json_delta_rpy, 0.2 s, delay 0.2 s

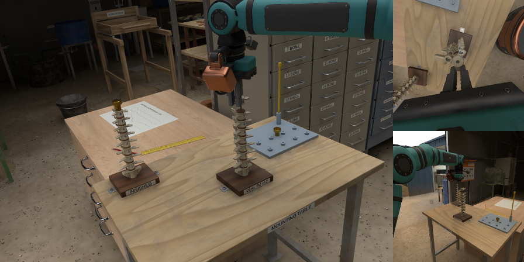R 841 42 271, 1 -3 -100, -99 -16 0, 10. Camera 338 740 605, 62 -66 -43, -76 -65 -10

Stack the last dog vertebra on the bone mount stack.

{"arm": {"position": {"x": 0.3, "y": -1.3, "z": -7.7}, "rotation": {"roll": 1.3, "pitch": 0.3, "yaw": 0.0}, "grip": 0.00}}
